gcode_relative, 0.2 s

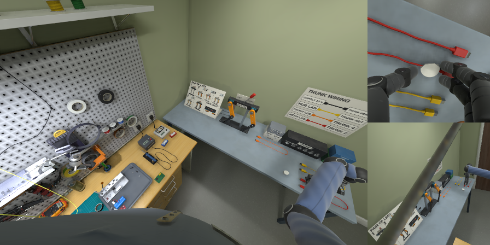R 686 -758 35, 11 7 -99, 3 100 7, 41, tips 0 -32 176, 15 31 177, -15 31 177. Base. Camera 133 17 959, 65 22 -73, 32 -95 -1

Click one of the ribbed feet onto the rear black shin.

G91 G1 X0.2 Y-0.1 Z-5.0 A0.0 B0.0 C0.0 S44.1
M100 (index) 0.0 -1.2 0.8
M100 (middle) 0.0 -1.6 1.1
